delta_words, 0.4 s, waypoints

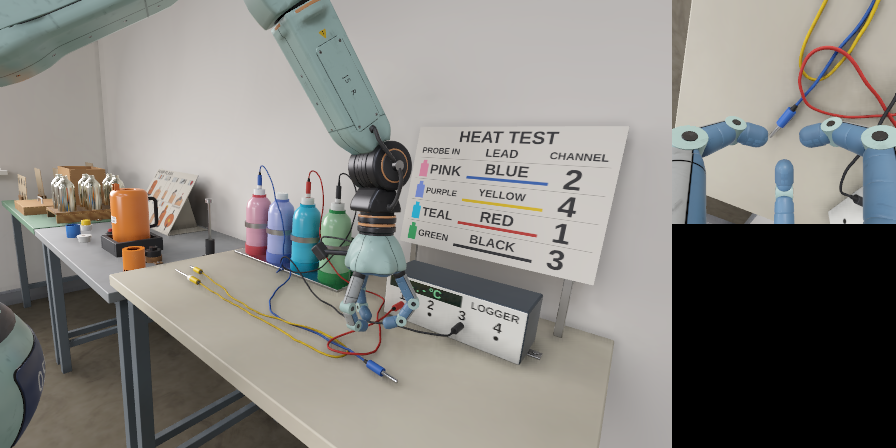R 73 268 511, 2 99 -11, 69 6 72, 33, tips 0 -25 133, 21 12 132, -21 12 132. Base. Camera 345, 1 20 98, 100 -6 0

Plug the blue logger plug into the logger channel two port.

R right 7 down 16 near 8 tipaway 1 cw 5 open 1t500500501i501501500m500500500 B500500500
